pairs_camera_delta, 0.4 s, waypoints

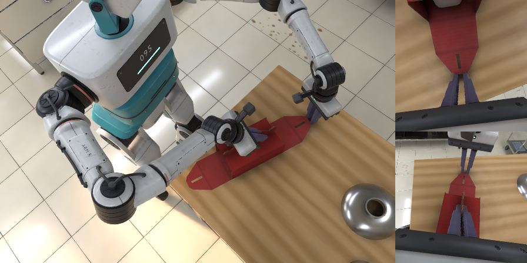R 201 15 1045, 60 7 80, 45 79 -41, 4. L 389 -47 1129, 12 40 91, -45 -80 41, 14. Base. Camera 1063, -12 -40 -91

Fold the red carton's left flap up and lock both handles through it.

R: position x=+1 y=+1 z=+2 rotation rx=+0.0 ry=-0.2 rz=+0.2 grip=+1 | L: position x=-12 y=-7 z=-26 rotation rx=-0.2 ry=-0.2 rz=+0.4 grip=+1 | base forward=+0 left=+0 turn_left=+0.0
